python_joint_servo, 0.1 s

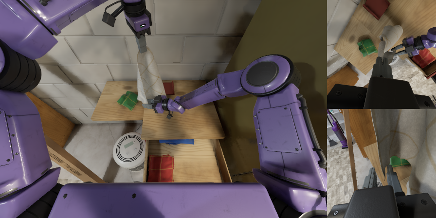R joints 119 5 31 101 121 -39 -161, 525 102 1025, 32 88 -35, 94 -34 0, 25. L joints 132 14 70 61 -21 -115 20, 584 85 1314, 21 0 -98, -85 -50 -18, 2. Torso joints 825. Base. Head 0 54. Camera 123 0 1531, 58 0 -81, 0 -100 0
right.servo_j([2.072, 0.085, 0.542, 1.757, 2.107, -0.687, -2.809])
right.gripper.move(0.025)
left.servo_j([2.300, 0.251, 1.216, 1.062, -0.366, -2.008, 0.355])
left.gripper.move(0.002)
torso.move(0.825)
base.move(0.000, 0.000, 0.000)
head.move(-0.001, 0.949)

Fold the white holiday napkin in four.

right.servo_j([2.067, 0.077, 0.546, 1.745, 2.110, -0.683, -2.807])
left.servo_j([2.301, 0.252, 1.216, 1.062, -0.365, -2.008, 0.356])
left.gripper.move(0.000)
head.move(-0.001, 0.946)
